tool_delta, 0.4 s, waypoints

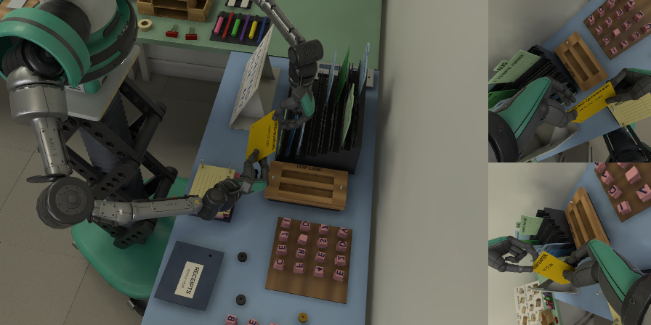R 41 1040 831, 15 -7 99, 74 67 -6, 0, tips 15 38 124, 23 50 125, 6 51 125, -10 41 57, -22 41 51. L 98 980 900, -63 77 10, -76 -63 13, 14, tips 15 -32 124, 23 -61 126, 6 -62 125, -10 -41 65, -21 -39 58. Base. Camera 1184, 0 79 61, 100 0 0

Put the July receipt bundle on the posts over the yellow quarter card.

R474486485496498514501t501511496i498494498m499496498r499501499l500500499 L436487469518499500501t500500501i500499500m500500500r500500501l500500502 B500500500
